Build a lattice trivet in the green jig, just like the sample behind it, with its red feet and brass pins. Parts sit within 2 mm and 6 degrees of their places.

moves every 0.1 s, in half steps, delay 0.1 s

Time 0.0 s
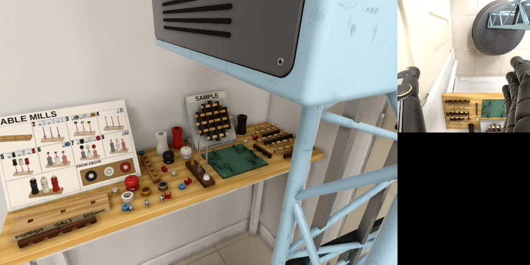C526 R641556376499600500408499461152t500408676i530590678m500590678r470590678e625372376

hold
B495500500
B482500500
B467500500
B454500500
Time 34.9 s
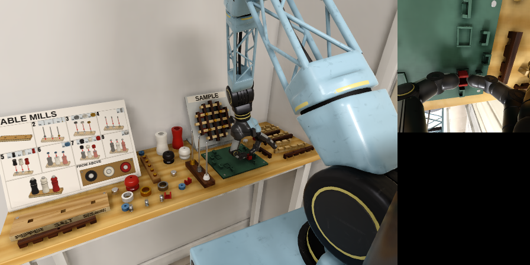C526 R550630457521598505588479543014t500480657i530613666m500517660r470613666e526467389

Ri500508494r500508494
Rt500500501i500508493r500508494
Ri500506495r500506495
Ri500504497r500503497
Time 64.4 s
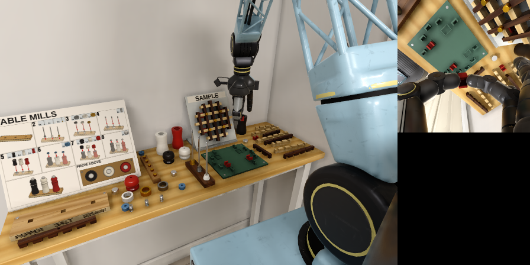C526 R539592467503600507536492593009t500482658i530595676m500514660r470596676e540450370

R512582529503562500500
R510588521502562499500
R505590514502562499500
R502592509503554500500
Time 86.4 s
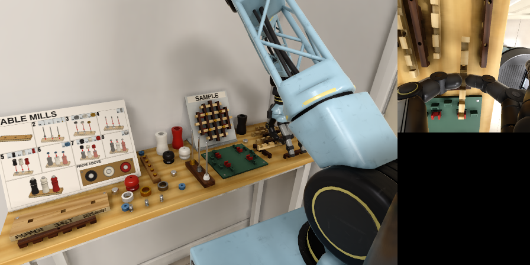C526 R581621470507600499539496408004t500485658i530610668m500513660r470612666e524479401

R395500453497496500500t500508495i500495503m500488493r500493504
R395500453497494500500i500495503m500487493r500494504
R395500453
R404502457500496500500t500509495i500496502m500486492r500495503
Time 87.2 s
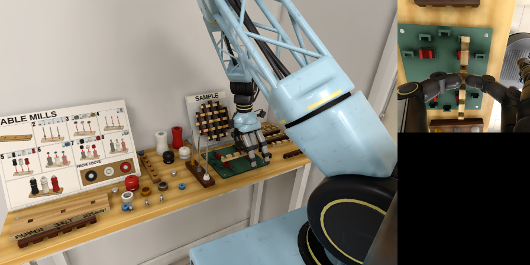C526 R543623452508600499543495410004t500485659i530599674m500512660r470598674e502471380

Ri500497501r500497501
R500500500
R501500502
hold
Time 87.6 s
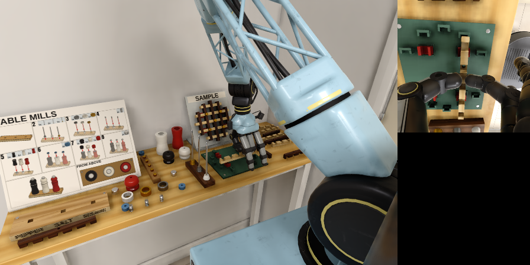C526 R542624452507600498543495410004t500485659i530596676m500512660r470595676e501472380

hold
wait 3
R503500500501500502500
R504502502503498503500
R504504502503498503500
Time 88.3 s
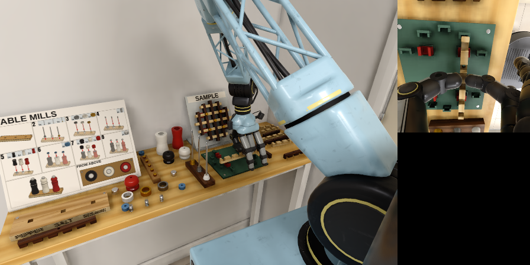C526 R543624452507600499543496410004t500485659i530595676m500512660r470595676e503472381

R502508499
R499510498501500502500
R500510500
R500510500
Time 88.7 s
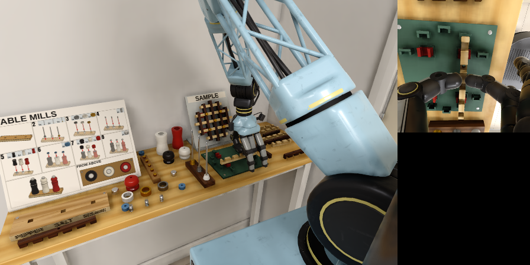C526 R543626452505600500544498410004t500485659i530595676m500512660r470595676e504472382

R500510500
R500510500
R500510500
R500508500
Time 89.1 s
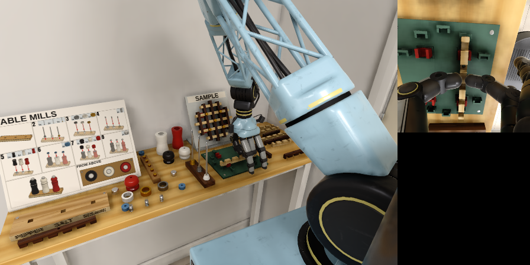C526 R543627452505600500544498410004t500485659i530595676m500512660r470595676e504473383

hold
R500500500
hold
hold
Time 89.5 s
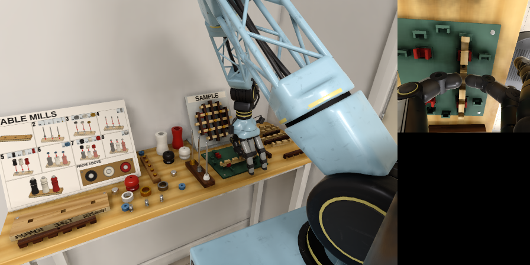C526 R543628452505600500544498410004t500485659i530595676m500512660r470595676e504473384

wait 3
Rt500508495m500488493
Rt500503498m500496498
Rt500499500m500501500
hold
Rt500498500m500501500
Rt500498500m500502500
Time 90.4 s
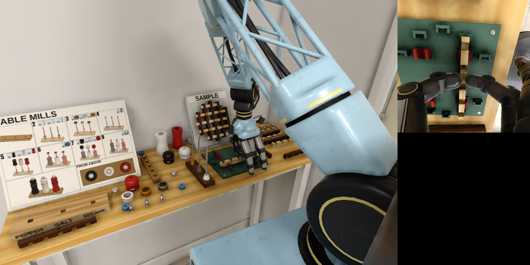C526 R543628452505600500544498410006t500484659i530595676m500513660r470595676e504473384

Rt500496500i500511495m500504500r500511495
Rt500497500i500520489r500516491
Ri500520488r500521488
Ri500516489r500519487
Rt500500499i500511491r500514490
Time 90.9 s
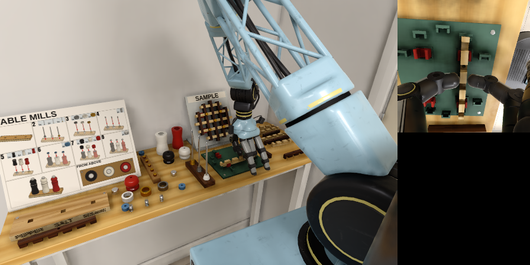C526 R543628452505600500544498410013t500481658i530616664m500517661r470616664e504473384

Ri500508493r500508493
Rr500505496
Ri500503497
hold
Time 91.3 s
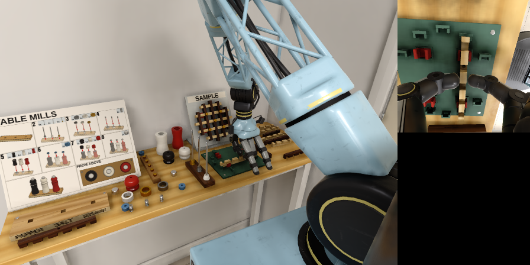C526 R543628452505600500544498410013t500481658i530623658m500517661r470624657e504473384

R500498500
R503486503
R511476512
R529478536497500500500
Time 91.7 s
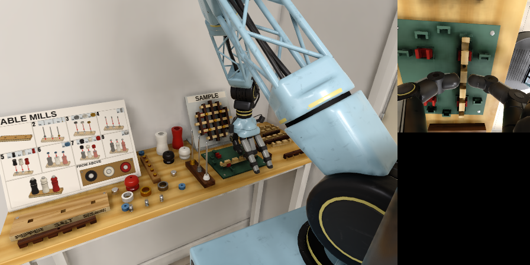C526 R543627453505600500544498410013t500481658i530624657m500517661r470625657e504472383

R547486563494500500500
R558494582493500498500
R565498587492500499500
R566500588493502501500
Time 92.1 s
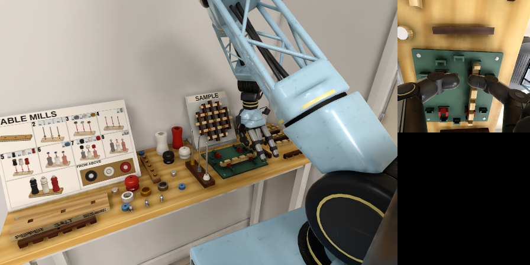C526 R555624469506600495544493410013t500481658i530624657m500517661r470625657e509480394

R569502591493502501500
R566500591494500500500
R565502589493500498500
R561506582494500500500
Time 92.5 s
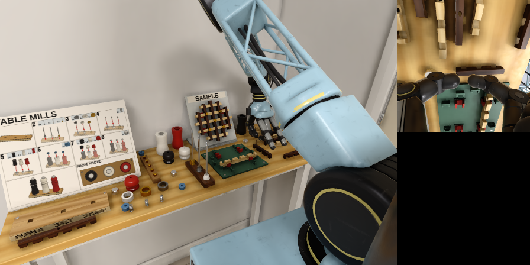C526 R567624486506599490543488411013t500481658i530624657m500517661r470625657e516490406

R554510575496500501500
R538516549
R520522525
R504516507
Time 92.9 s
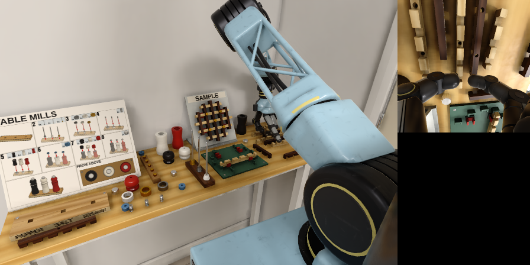C526 R577627499506599486543485411013t500481658i530624657m500517661r470625657e526504418

R501506502502500499500
hold
hold
R495506497
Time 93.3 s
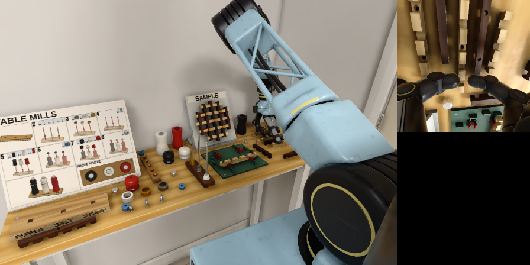C526 R577628499506599486543485411013t500481658i530624657m500517661r470625657e526504419

R492514497
R492522497
R497522500
R500514500
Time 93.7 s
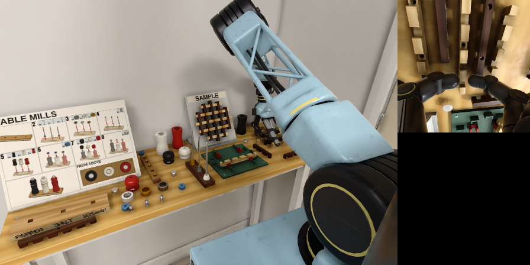C526 R576631499507599486543485411013t500481658i530624657m500517661r470625657e525505419

hold
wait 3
Rt500503500m500496499
Rt500505500m500495500
Rm500495500
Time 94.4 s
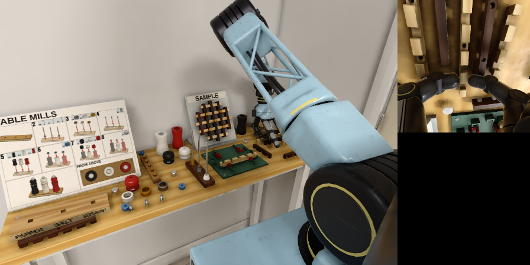C526 R576632499507599487543485411012t500481658i530624657m500516660r470625657e525506419

Rt500504500m500495500
Rt500500499i500500501m500497498
Rt500501498i500498502m500495496r500497502
Rt500503498i500496504m500494497r500496503
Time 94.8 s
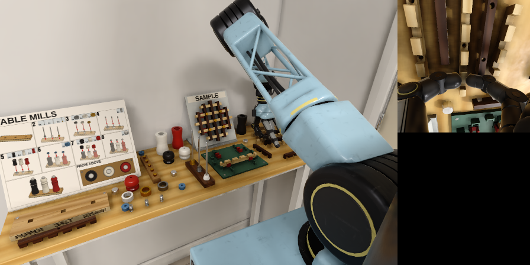C526 R576632499507599487543485411006t500484658i530625656m500513660r470625657e525506419

Ri500493506r500496504
Rt500504498i500492506m500494498r500493505
Rt500505498i500493505r500493506
R499494498i500494505m500493497r500493505
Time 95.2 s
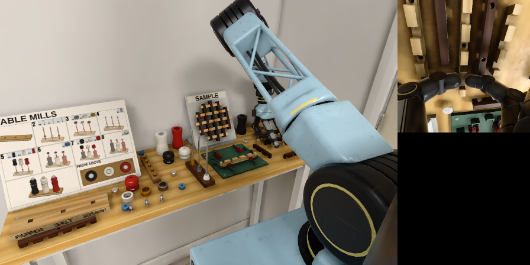C526 R576632499507599487543485411005t500484658i530617663m500512660r470618662e525506419

R497478497t500506497i500494504m500492496r500493505
R484462485i500493504m500491496
R461452468t500507496i500497502m500490495r500494504
R438458448i500496503m500489494r500494503
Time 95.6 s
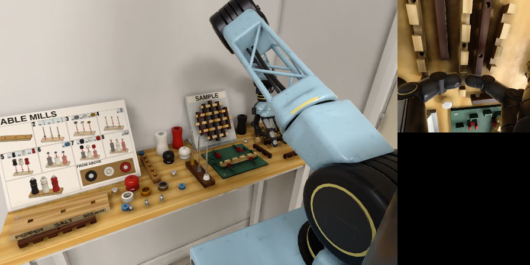C526 R575628498506599487543485411005t500484658i530610668m500512660r470611667e524503417

R424472434t500508496i500495503m500488494r500495503
R414488426t500508495m500488493r500495503
R413496425e436462442
R413498425t500509494i500496502m500486492r500495503
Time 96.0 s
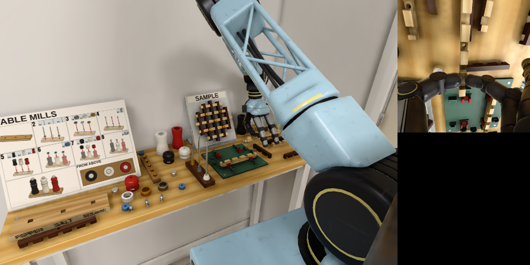C526 R560622485506599487543486411005t500484658i530605671m500512660r470605671e513491406

R413500425t500510494i500495503r500495502
R414500426
R414500426i500495503m500485491r500495502
R416500428497502500500
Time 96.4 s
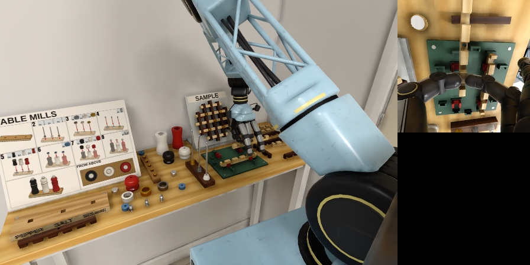C526 R539622466507599487543486411005t500484658i530600674m500512660r470599674e499482389

R421502431
R437508446i500498501r500498501
R460516466
R483516486
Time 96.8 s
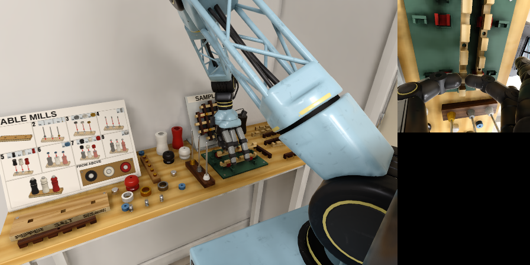C526 R524623453507599487542485411005t500484658i530597676m500512660r470596675e492479380

R496508495
hold
hold
hold
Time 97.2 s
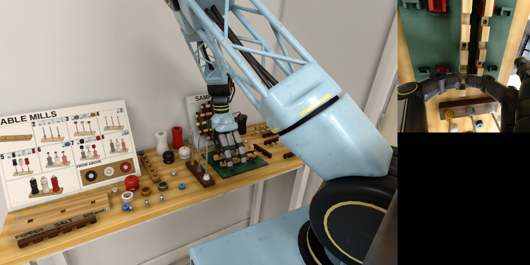C526 R523625452507599486543485411005t500484659i530596676m500512660r470596676e492479380

R498500501501500502500
R497502500504498502500
R497504500
R498506501
R500508500
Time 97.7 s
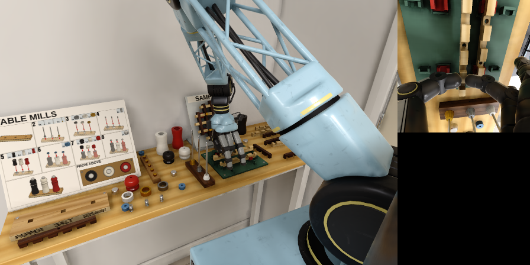C526 R522626452506599488543487411005t500484659i530596676m500512660r470596676e492479380

R502508499
R502508499
R500508500
R500508500
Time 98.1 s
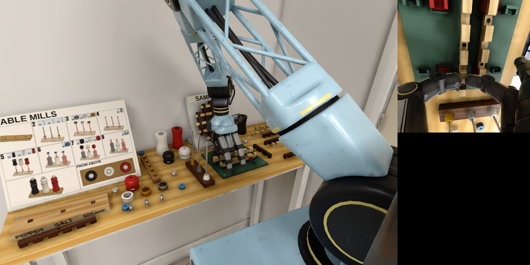C526 R523627452506599488543487411004t500484658i530596676m500512660r470596676e492479381

R500500500
hold
hold
hold
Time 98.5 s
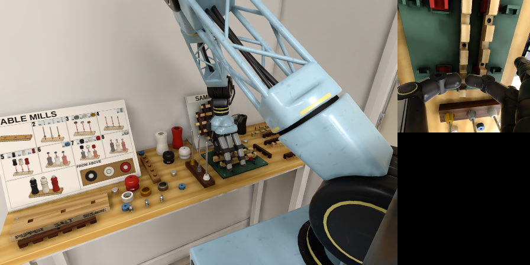C526 R522627452506599488543487411005t500484658i530596676m500512660r470596676e492479381

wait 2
R503500500502500499500
R504500499503500495500
R503500500503500495500
R501502502
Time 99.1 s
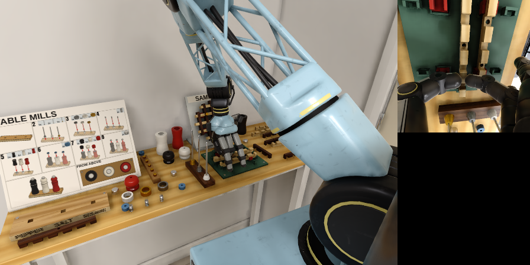C526 R523627452508599489543487411005t500484658i530596676m500512660r470596676e491479380

R500502503
hold
R498500501
R497502500
